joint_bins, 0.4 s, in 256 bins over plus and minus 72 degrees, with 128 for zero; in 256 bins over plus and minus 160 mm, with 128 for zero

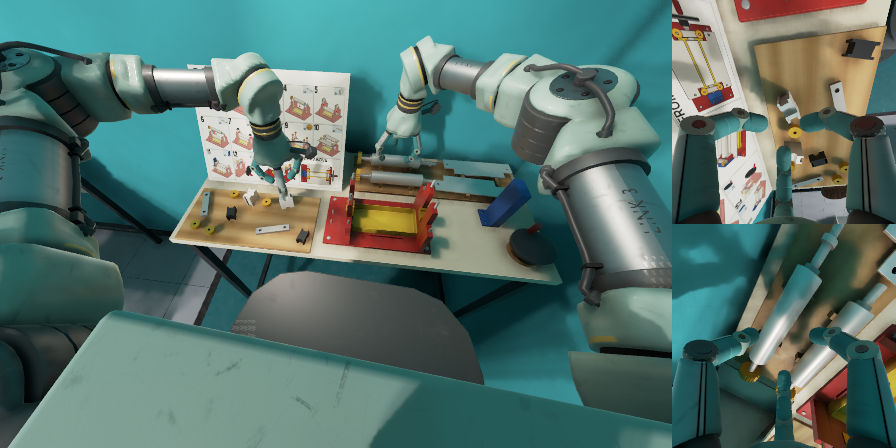R joints 99 5 -112 49 -101 88 12, 671 -61 82, 14 1 -99, -99 -7 -14, 65, tips 0 -41 147, 35 21 147, -35 21 147. L joints 102 44 -105 107 -114 98 -122, 481 225 87, 0 0 -100, -89 -45 0, 39, tips 0 28 133, 24 -14 133, -24 -14 133. Torso joints 306. Base. Camera 98 14 509, 56 10 -83, 18 -98 0

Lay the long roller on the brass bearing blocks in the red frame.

121 127 128 123 127 123 128 117 128 128 128 128 128 128 128 128 128 128 128 128 128 128 128 128 71 128 128 128 128 128 128 128 128 128 128 128 128 128
